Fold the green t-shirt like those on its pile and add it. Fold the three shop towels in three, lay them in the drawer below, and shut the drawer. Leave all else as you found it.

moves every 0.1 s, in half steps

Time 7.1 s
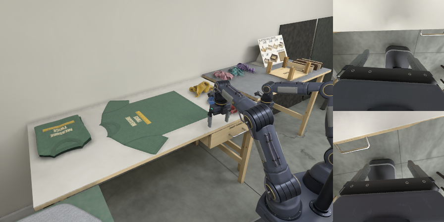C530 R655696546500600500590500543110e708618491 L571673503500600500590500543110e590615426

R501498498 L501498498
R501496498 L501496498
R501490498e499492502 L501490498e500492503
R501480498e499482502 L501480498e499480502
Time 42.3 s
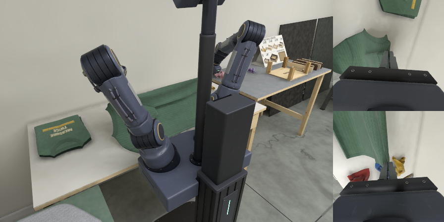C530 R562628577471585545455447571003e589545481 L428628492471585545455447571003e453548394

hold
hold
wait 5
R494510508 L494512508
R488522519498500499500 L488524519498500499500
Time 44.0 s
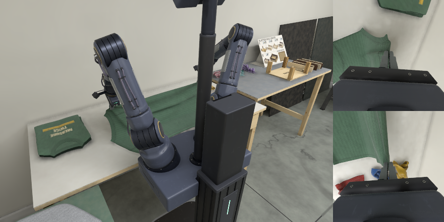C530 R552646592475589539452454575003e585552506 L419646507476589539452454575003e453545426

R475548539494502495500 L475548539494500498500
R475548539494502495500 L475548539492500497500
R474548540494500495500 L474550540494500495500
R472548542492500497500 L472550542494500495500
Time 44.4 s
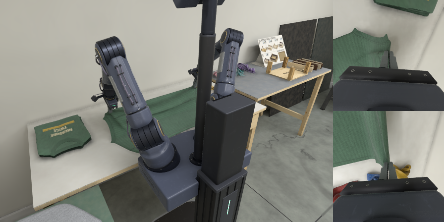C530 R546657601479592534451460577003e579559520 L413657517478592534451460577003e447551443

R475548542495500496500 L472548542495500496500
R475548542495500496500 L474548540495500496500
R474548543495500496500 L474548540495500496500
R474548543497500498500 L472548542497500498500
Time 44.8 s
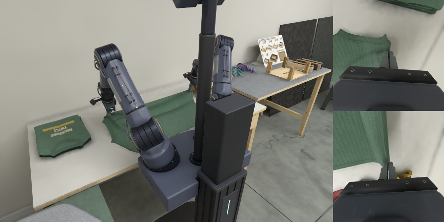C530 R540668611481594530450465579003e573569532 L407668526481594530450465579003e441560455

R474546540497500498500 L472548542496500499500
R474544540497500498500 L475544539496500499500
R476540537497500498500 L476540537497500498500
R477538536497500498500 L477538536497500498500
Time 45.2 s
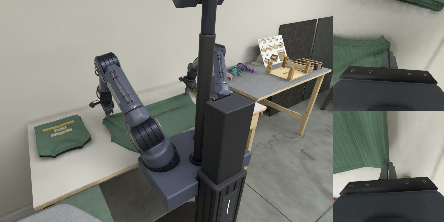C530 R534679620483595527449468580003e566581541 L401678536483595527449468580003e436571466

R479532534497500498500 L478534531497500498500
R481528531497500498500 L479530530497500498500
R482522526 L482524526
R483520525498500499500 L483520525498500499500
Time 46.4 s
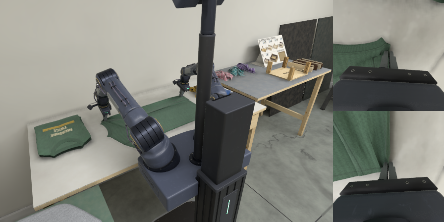C530 R525691634485596523448472581003e556605551 L392691550486596523449472581003e430592477

hold
R501498498
hold
hold
hold
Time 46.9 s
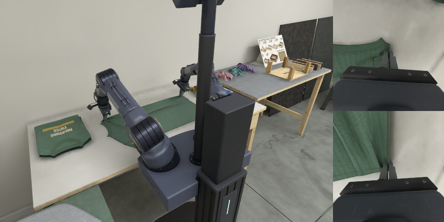C530 R525691635485596523448472581003e555605551 L391691550486596524449472581003e430592477

R501496496
L501498496
hold
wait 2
R500498497500500500510 L500500497500500500510
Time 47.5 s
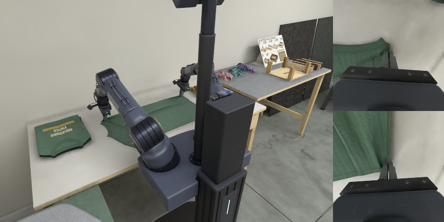C530 R525691634485596523448472581003e556604551 L392691550485596524449472581003e430591477

R498500499500500500515 L498500499500500500515
L498500499
hold
hold
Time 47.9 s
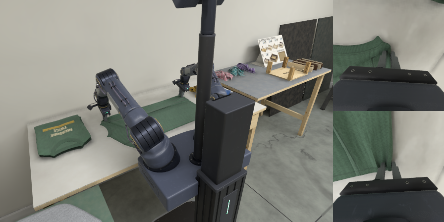C530 R525691635485596523448472581018e555605551 L391691550486596524449472581018e430592477

hold
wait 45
R501498498500500500508 L500498497500500500508
hold
R500498497 L500500500
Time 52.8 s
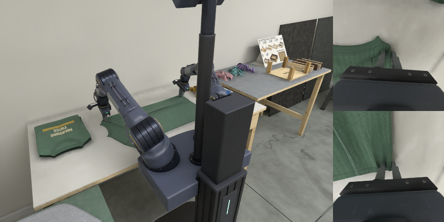C530 R525691635485596523448472581018e555605551 L391691550486596523449473581018e430592477

hold
hold
L501498496
R500498497500500500504 L501498496500500500504
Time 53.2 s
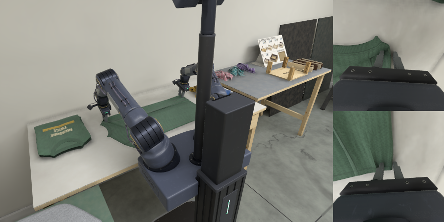C530 R525691635485596523448472581026e555605551 L391691550486596523449473581026e430592477

R500494497 L500494497
R500490497500500500503 L500490497500500500503
R501482498 L501482498
R502478497501500498504 L501478498500500500504
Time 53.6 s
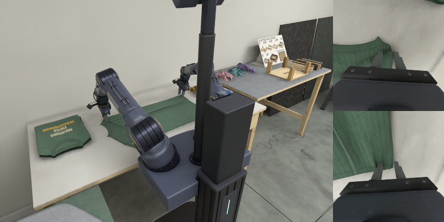C530 R525689635485596523448473581033e555604551 L391689550486596523449473581033e430591477

R501474496 L500474497
R501470496500500500500 L500470497
R503462492 L502462494
R506452489500500500505 L507454491500500500504e501474483
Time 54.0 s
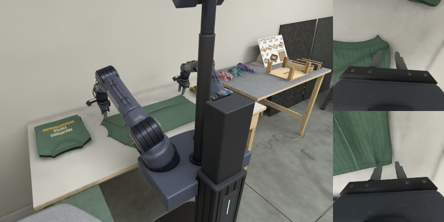C530 R525683634485596523448472581037e556600550 L391683550486596523448473581037e431587475

R508446483 L509446485
R512440479 L512442479500500500503
R511442476 L514442475
R514444475 L514444475
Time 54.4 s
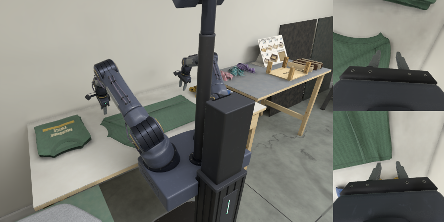C530 R527671631485596523448472581042e559589546 L394671546485596523448472581044e433578470

R515450474497500498500 L515450474497500498500
R515456471494500498503 L519458472494500498500
R515460468492500497500 L522460472492500497500
R516458467494500495500 L526458467494500495500
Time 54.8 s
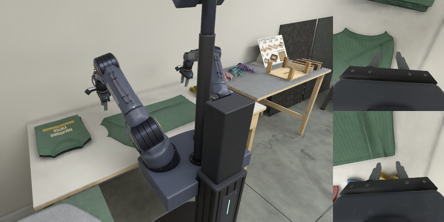C530 R531661625487597520448476582042e562581541 L398661541487597520448476582044e436570465

R517458462494500495500 L528458464494500495500
R516460460492500497500 L534460463492500497500
R518462458492500497500 L538462464491500495500
R518462454492500494500 L541462461492500494500
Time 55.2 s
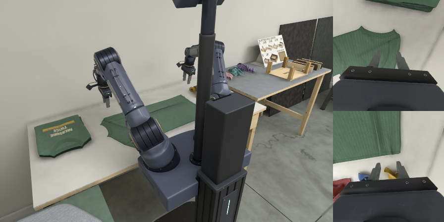C530 R534653617490598515447482583045e564573536 L405653533490598515447482583044e440563458

R518460451492500494500 L544462456494500495500
R518462448492500497500 L546464454492500497500
R522464446492500497500 L550466453492500497500
R521466443494500495500 L554466451494500495500
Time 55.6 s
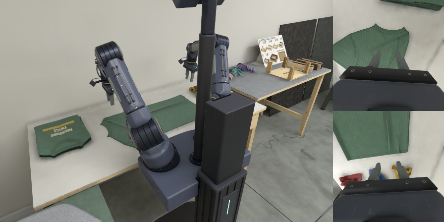C530 R539645606494599510447488584045e567565529 L416645524493599510447488584044e444555450

R521468440494500495500 L557468450492500494500
R521468438492500497500 L559470447492500494500
R522470436491500495500 L563470445492500497500
R523472434491500495500 L566470442492500497500
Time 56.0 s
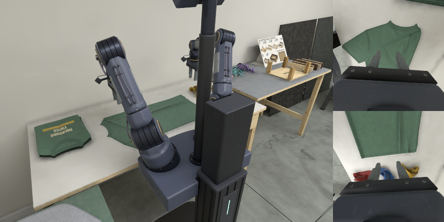C530 R544638593497600505447495584045e572558520 L429638513497600505446494584044e449549440

R524474433494500495500 L567474440492500494500
R524476433494500495500 L564478444492500494500
R513484457 L540486465
R504494485 L513496487
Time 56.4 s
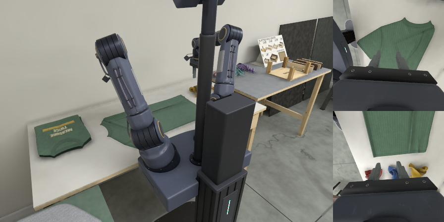C530 R549634581500600501447499585045e576552511 L441634503500600500446500584044e452546431

hold
hold
R509514492 L517512485
R519530485500500500497 L536528470
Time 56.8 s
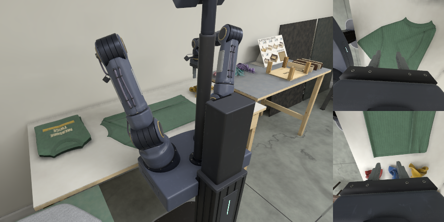C530 R549635581500600500446500584045e576552511 L442635502500600500446500584044e453546430

R526540480 L548540461
R527542478 L551544461
R530548478 L554550456
R530552478 L557552453500500500497
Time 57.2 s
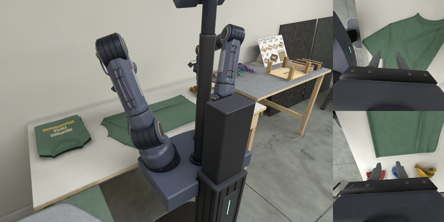C530 R555645577500600500447500585042e579552510 L454645494500600500446500584044e454545427

R530558475 L558558452
R530558475 L557558453
R528560477e497506510 L554560453
R523558480 L548560459
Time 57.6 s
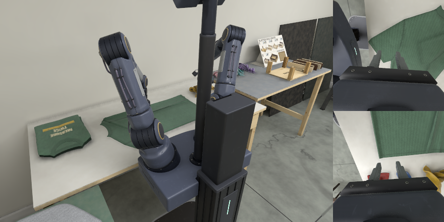C530 R562658572500600500447500585042e579553511 L466658484500600500446500584041e456544429

R519560482500500500497 L541562464
R515558484 L532558472
R513556487 L524556476e512510553
R510552487 L520552478
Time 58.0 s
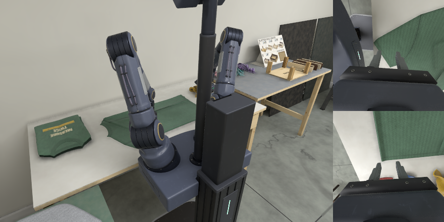C530 R565671569500600500447500585042e579556516 L474671478500600500446500584041e460546439

R509550489500500500497 L516552480
R506546489 L514548483
R506542492 L512544484
R505538494 L510538487
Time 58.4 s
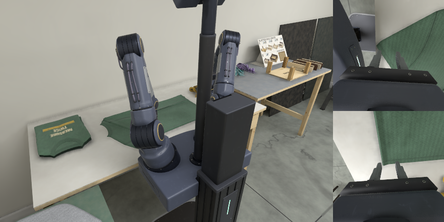C530 R567682567500600500447500585039e578560522 L477682474500600500446500584041e466549452

R502534494 L507534491
R501530496 L505530494
R500524497 L502526494
R500518497 L501522496
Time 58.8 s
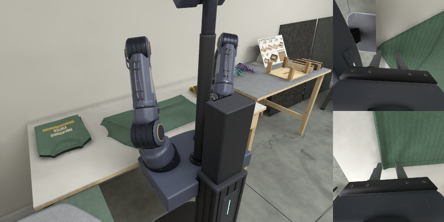C530 R567689567500600500447500585039e578564526 L478689473500600500446500584041e472554461

R500510497 L500512497
hold
hold
hold
hold
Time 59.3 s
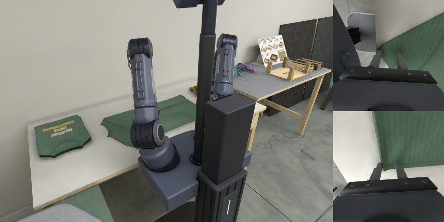C530 R568691567500600500447500585039e577565527 L478691473500600500446500584041e473555463

R498504499 L500506500
R498510499 L499512502
R498512499 L498512503
R498508499 L496510502
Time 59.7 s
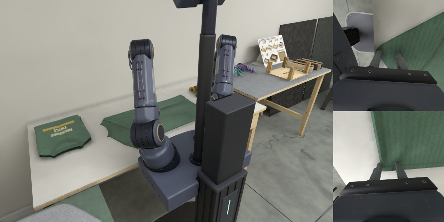C530 R567693567500600500447500585039e577566529 L478693474500600500446500584041e474557466

R498506499 L497508500500500500497
L498506499500500500508
R498504499
R498504499500500500495 L498506499500500500492
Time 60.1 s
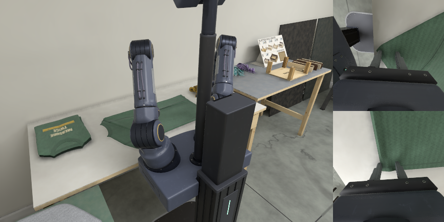C530 R567693567500600500447500585039e577567529 L478693474500600500446500584039e474557467

hold
hold
hold
hold
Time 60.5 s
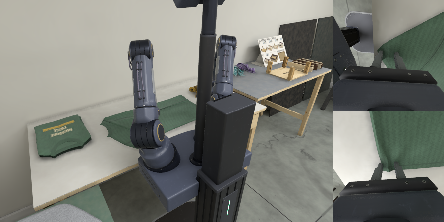C530 R567693567500600501447499585034e577567529 L478693474500600500446500584033e473557466

hold
R500504497498500499496 L498506499500500500497
hold
R500504497500500500495 L499504502500500500494
